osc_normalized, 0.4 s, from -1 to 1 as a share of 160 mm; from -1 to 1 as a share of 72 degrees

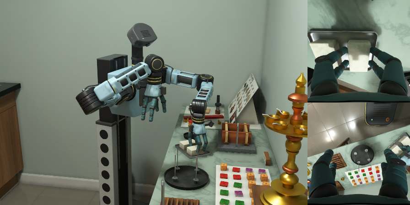R 319 -329 294, 0 0 -100, 0 100 0, 112, tips 19 -66 131, 19 66 131, -19 66 131, -19 -66 131. L 415 -27 38, 0 0 -100, 78 -62 0, 49, tips 19 32 131, 19 -33 131, -19 -32 131, -19 33 131. Base. Camera 969 -1607 776, -43 85 -29, 89 45 0

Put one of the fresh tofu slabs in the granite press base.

[0.000, 0.000, 0.000, 0.000, 0.000, 0.000, -1.00, 0.000, 0.000, 0.000, 0.000, 0.000, 0.000, 0.000, 0.000, 0.000, 0.000, 0.000, 0.000, 0.004, 0.003, 0.089, 0.000, 0.000, 0.000, 0.48, 0.000, -0.027, -0.006, 0.000, 0.027, -0.006, 0.000, 0.029, -0.006, 0.000, -0.028, -0.006, 0.000, 0.000, 0.000]
